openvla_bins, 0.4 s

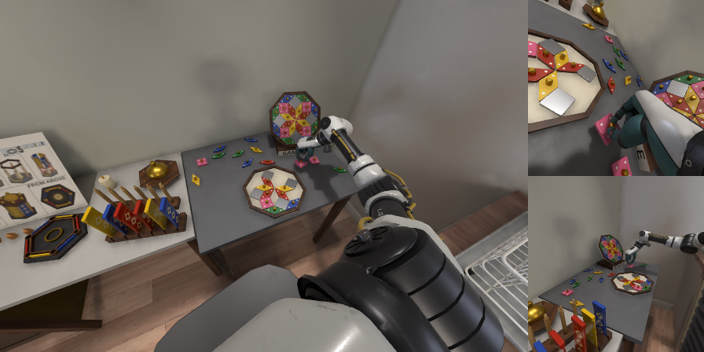R 178 -80 834, -5 63 77, -91 -34 23, 1, tips 15 34 124, 16 57 126, 7 44 66, -10 41 58, -21 40 53. Base. Camera 1433, 2 -64 -76

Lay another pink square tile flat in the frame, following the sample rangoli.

83 145 104 126 148 152 0 128 128 128 128 128 128 128 128 126 127 129 127 128 129 126 128 128 128
